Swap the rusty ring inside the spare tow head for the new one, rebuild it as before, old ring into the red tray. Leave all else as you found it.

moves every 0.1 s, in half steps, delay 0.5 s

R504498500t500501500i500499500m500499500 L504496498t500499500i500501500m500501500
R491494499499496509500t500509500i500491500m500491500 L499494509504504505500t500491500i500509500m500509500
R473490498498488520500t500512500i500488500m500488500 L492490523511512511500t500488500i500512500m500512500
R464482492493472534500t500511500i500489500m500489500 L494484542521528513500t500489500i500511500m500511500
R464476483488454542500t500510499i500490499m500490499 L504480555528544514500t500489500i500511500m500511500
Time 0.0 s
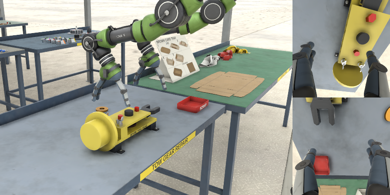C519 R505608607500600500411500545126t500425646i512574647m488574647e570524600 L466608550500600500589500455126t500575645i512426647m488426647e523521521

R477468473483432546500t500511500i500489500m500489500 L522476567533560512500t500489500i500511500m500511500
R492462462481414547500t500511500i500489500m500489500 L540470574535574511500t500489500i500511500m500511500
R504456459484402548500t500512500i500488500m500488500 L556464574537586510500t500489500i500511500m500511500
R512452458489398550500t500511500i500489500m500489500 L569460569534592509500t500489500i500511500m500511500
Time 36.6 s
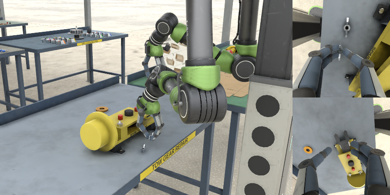C519 R508592585500600500566500425047t500467645i512532647m488532647e596573554 L505636524510599495410511542005t500511645i512488647m488489646e534569436

hold
hold
Lt500496499i500503499m500503499
Lt500501500i500501500m500501500
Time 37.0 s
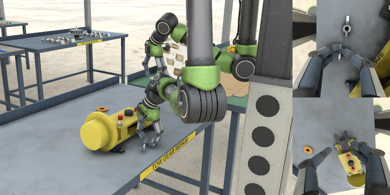C519 R508592585500600500566500425047t500467645i512532647m488532647e596573554 L505640524510599496410511542006t500512645i512489646m488489646e534569436

Lt500502500i500499500m500498500
Lt500503500i500497500m500497500
Lt500504500i500496500m500496500
Lt500508500i500491500m500491500
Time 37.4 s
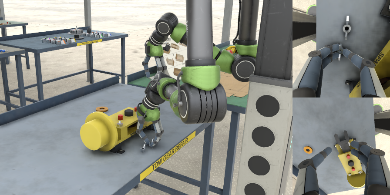C519 R508592585500600500566500425047t500467645i512532647m488532647e596573554 L505640524510599496410511542006t500512645i512488647m488489646e534569436

Lt500514500i500488500m500488500
Lt500515500
Lt500513500i500494500
Lt500510501
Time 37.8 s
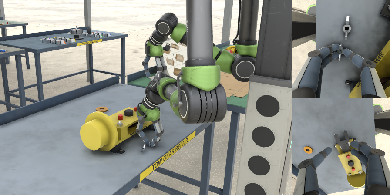C519 R508592585500600500566500425047t500467645i512532647m488532647e596573554 L505640524510599496410511542011t500515645i512486647m488486646e534569436

L500490500
L500472500t500504501
L500442500t500500501
L502408499t500494500
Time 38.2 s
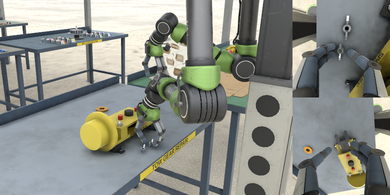C519 R508592585500600500566500425047t500467645i512532647m488532647e596573554 L505640524510599496410511542035t500528645i512475647m488476647e534569436

L501384497500498500500t500493500
L498374497
L490380490500492500500
L476394479499484503500
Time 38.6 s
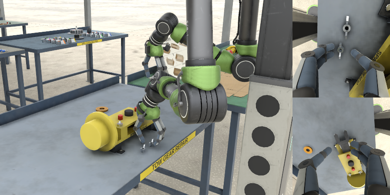C519 R508592585500600500566500425047t500467645i512532647m488532647e596573554 L505636524510599496410511542042t500534646i512475647m488475647e534569435

R495504491 L461410465500474504500
R487510477500498500500 L447424452501466506500
R470522452 L440438447501462506500
R451536427500496500500 L440450447501462506500
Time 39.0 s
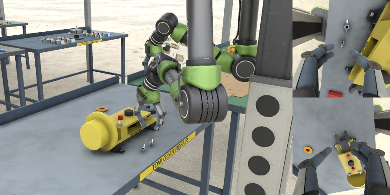C519 R508592585500600500566500425047t500467645i512532647m488532647e596573554 L505618524510599496409510541035t500527646i512475647m488475647e535569435

R432550398500494500500 L441464449500462507500
R419562378500492500500 L439476450500462507500
R414564370500490500500 L433484444500458507500
R416562373500490500500 L426486439500452507500
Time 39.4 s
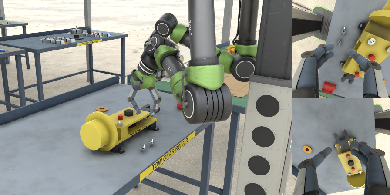C519 R506593582500600500567500426047t500467645i512532647m488532647e595573554 L497605518508600498404508526035t500527646i512475647m488475647e538569435

R428552391 L428488440498454508500
R446540418499494503500 L441490449498462508500
R466526445 L461494465499474505500
R483514471 L479496480
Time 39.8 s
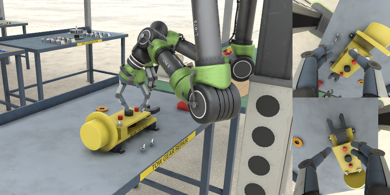C519 R494602565501600500569500428047t500467645i512532647m488532647e588574555 L487600510505600500400505505035t500527646i512475647m488475647e543569437

hold
L499498498499498503500
hold
L503500501
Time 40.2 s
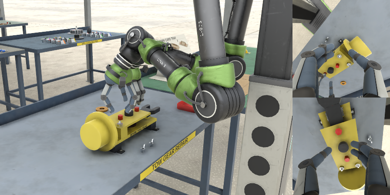C519 R484610551500600501572500431047t500467645i512532647m488532647e579573553 L477599501501600501402502483035t500527646i512475647m488475647e546569441

hold
hold
hold
hold
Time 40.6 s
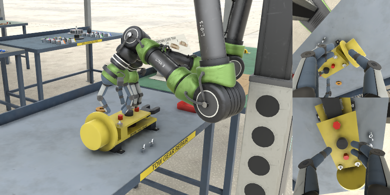C519 R483611549500600500572500431047t500467645i512532647m488532647e579573553 L475598500500600500402500480035t500527646i512475647m488475647e547569442

R504498502 L504498500
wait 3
R503510501 Lt500504500i500496500m500496500
R503522501499500498500 Lt500512500i500488500m500488500
R503532501 Lt500520500i500480500m500480500
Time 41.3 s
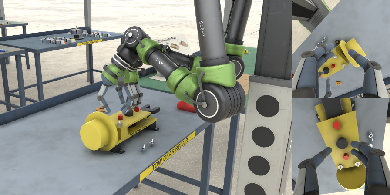C519 R483611549500600500572500431047t500467645i512532647m488532647e579573553 L476599500500600500402500480035t500527646i512475647m488475647e547569442

R502536499 Lt500525500i500474500m500474500
R503536498 Lt500527500i500472500m500472500
R504532500 Lt500528499i500472499m500472499
R504524500 Lt500520499i500480499m500480499
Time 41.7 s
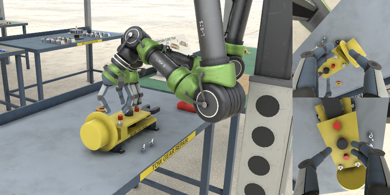C519 R483612549500600500572500431047t500467645i512532647m488532647e579573553 L476598500500600500402500480042t500531646i512471647m488471647e547569442

R503512501 Lm500488499
hold
hold
hold
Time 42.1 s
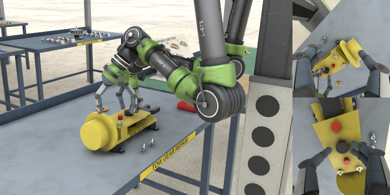C519 R483617549501600500572499431047t500467645i512532647m488532647e580573553 L476598500500600500402500480104t500561646i512440648m488440647e547569442

Rt500504500i500496500m500496500
Rt500505500i500495500m500495500
Ri500495500m500495500
Rt500505500i500495500m500495500
Rt500505500i500495500m500495500
Ri500495500m500495500
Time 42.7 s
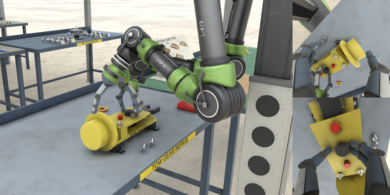C519 R483619549501600500572499431046t500468645i512531647m488531647e580573554 L476599500500600500402500480126t500573645i512428647m488428646e547569442

Rt500504500i500495500m500500499
Rt500504500i500495500m500501500
Rt500504500i500500499
Rt500508497i500493497m500492498
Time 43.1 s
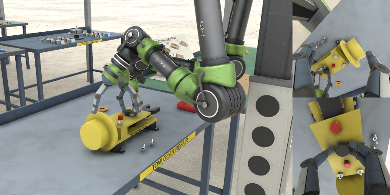C519 R483619549501600500572499431034t500474645i512525647m488526647e580573553 L476598500500600500402500480126t500573645i512428647m488428646e547569442

Rt500525488i500478491m500477492
Rt500539475i500465483m500465484
Rt500540474i500464483m500464484
Rt500534480i500469486m500470487
Rt500535479i500468485m500469486
Rt500538475i500465483m500466484
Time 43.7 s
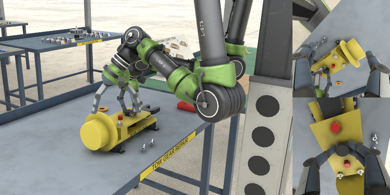C519 R483619549501600500572499431028t500479645i512523646m488525646e580573553 L476599500500600500402500480126t500573645i512428647m488428646e547569442

Rt500540473i500464482m500464483
hold
hold
R502488499
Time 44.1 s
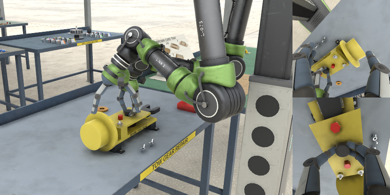C519 R483619549501600499572499431024t500480644i512521646m488523646e580573553 L476598500500600500402500480126t500573645i512428647m488428646e547569442

R502482499
R502474499
R502466499
R503468498t500535479i500465484m500466485
R504464500t500530483i500469486m500469487
R513468499t500527486i500472488m500472489
R530472496
R566484490
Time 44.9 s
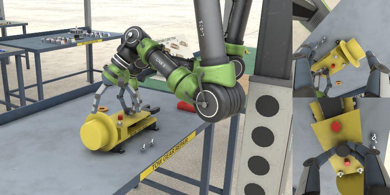C519 R483616549500600500572499431024t500482643i512522646m488524646e580573553 L476598500500600500402500480126t500573645i512428647m488428646e547569442

R602490485
R636498480
R654506479
R645534479t500531483i500468485m500469486
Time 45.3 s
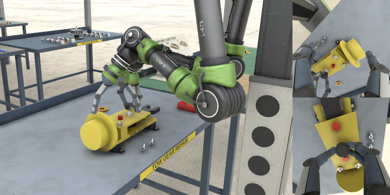C519 R485611549500600500572499431025t500481643i512522646m488524646e580573553 L476599500500600500402500480126t500573645i512428647m488428646e547569442

R622566483t500535479i500465483m500466484
R579600489t500538475i500462480m500463481
R544622496t500534480i500466483m500466484
R520620498t500529485i500470486m500470487
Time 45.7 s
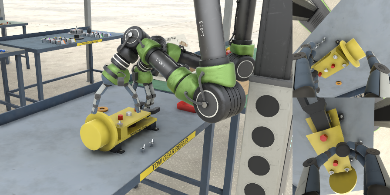C519 R503611546500600500572500431025t500481643i512522646m488524646e596573557 L476598500500600500402500480126t500573645i512428647m488428646e547569442

R509604499
R504580500t500533482i500467484m500467485
R502558499t500536478i500463481m500464482
R500534500t500532482i500467484m500468485
